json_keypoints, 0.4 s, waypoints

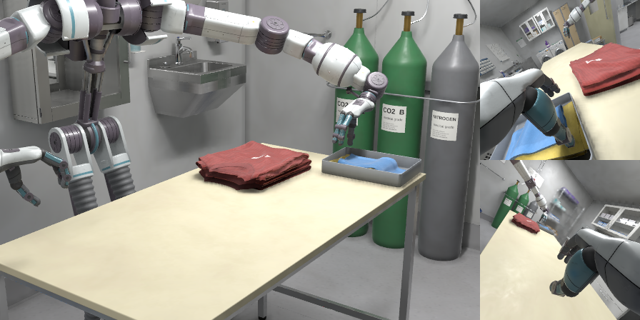R 576 -609 183, 18 46 -87, 30 81 50, 60, tips 21 18 153, 30 98 155, 6 98 155. L 707 550 102, -6 -29 -95, -18 94 -28, 111, tips 21 8 153, 30 -124 155, 6 -124 155. Base. Camera 2035 -1505 764, -64 71 -29, 74 67 0
{"right": {"points": [555.5, -664.4, 287.5, 564.5, -641.2, 163.5, 588.4, -576.1, 203.2], "thumb": [21.0, 17.7, 153.3], "index": [30.1, 97.8, 154.5], "middle": [5.7, 98.1, 154.6]}, "left": {"points": [713.4, 585.3, 216.5, 694.5, 611.8, 83.6, 718.6, 488.1, 120.3], "thumb": [21.1, 7.8, 153.3], "index": [29.8, -123.9, 154.9], "middle": [5.5, -123.8, 154.9]}, "base": [0.0, 0.0, 0.000]}

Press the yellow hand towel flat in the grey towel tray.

{"right": {"points": [555.3, -664.3, 287.3, 564.4, -640.6, 163.4, 588.1, -575.5, 203.4], "thumb": [21.2, 18.1, 153.3], "index": [30.0, 98.0, 154.5], "middle": [5.8, 97.5, 154.5]}, "left": {"points": [708.4, 588.0, 208.5, 685.9, 608.9, 75.1, 710.0, 486.4, 116.8], "thumb": [21.3, 7.8, 153.3], "index": [29.7, -123.9, 154.9], "middle": [5.6, -124.0, 154.9]}, "base": [0.3, -0.3, 0.000]}
